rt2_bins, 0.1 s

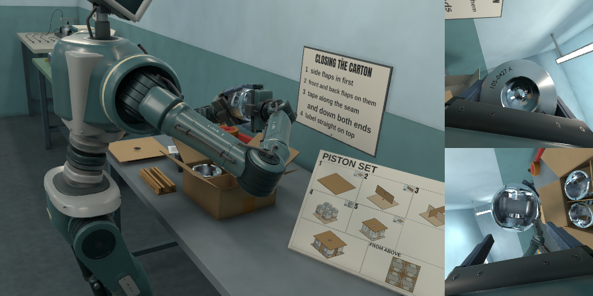R 450 -56 357, 12 98 -17, -4 -17 -98, 110. L 509 16 347, 37 -80 47, -56 21 80, 104. Base. Camera -314 -1158 733, 49 79 -36, 86 -51 5

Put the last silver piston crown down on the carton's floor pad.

0 128 128 128 128 128 128 0 128 128 128 128 128 128 37 128 128 128
